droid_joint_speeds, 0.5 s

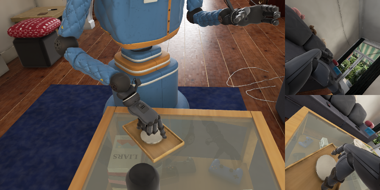R joints 0 30 -12 103 24 -41 1, 450 -288 31, 1 0 -100, 96 28 1, 65, tips 16 -9 123, 28 100 125, 6 44 68, -13 41 61. L joints 3 15 -14 124 0 -6 94, 544 122 384, 55 -84 7, -81 -55 -22, 96, tips 17 13 122, 29 -106 124, 6 -107 125, -18 -107 121. Torso joints 152. Camera 954 -636 608, -70 45 -55, 59 81 -8

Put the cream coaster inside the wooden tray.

[-0.36, -0.02, 0.10, 0.59, -0.70, 0.07, -0.08, 0.29, 0.000, 0.000, 0.000, 0.000, 0.002, 0.000, 0.000, 0.000, 0.007, 0.000, -0.002, 0.004, 0.00, 0.00, 0.00, 0.00, 0.00, 0.00, 0.00, 0.00, 0.000, 0.000, 0.000, 0.000, 0.000, 0.000, 0.000, 0.000, 0.000, 0.000, 0.000, 0.000, 0.000]
